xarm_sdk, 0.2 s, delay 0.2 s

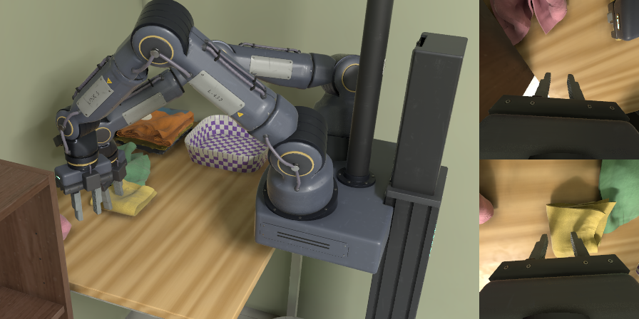R 555 126 41, 1 -19 -98, 2 -98 19, 46. L 500 304 122, 0 -1 -100, -48 -88 0, 33. Base. Camera -210 1222 866, 32 -82 -48, -93 -38 3
right.set_servo_cartesian([554.8, 126.0, 41.0, 169.1, -0.4, 1.2])
right.set_gripper_position(353)
left.set_servo_cartesian([499.8, 304.3, 122.1, 179.8, -0.2, -28.9])
left.set_gripper_position(255)
base.move(0.0, 0.0, 0.0)

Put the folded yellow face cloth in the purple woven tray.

right.set_servo_cartesian([556.5, 124.9, 29.3, 168.6, -0.3, 1.2])
right.set_gripper_position(354)
left.set_servo_cartesian([499.7, 304.3, 122.1, 179.8, -0.3, -28.8])
